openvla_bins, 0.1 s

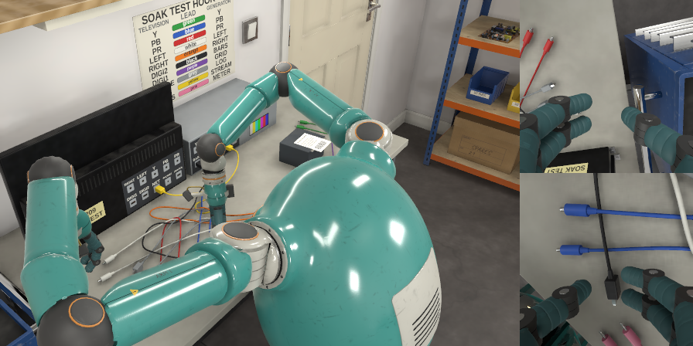R -103 161 1307, 7 95 31, -13 -30 95, 27, tips 0 -22 146, 12 21 147, -12 21 147. L -361 184 981, -7 75 66, -80 35 -49, 26, tips 0 22 146, 12 -21 147, -12 -21 147. Base. Camera 1785, 1 -82 -57

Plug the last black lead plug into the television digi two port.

131 130 132 120 122 121 39 128 129 127 128 127 127 128 127 127 128 128 128 128 128 128 53 128 128 128 128 128 128 128 128 128 128 128 128
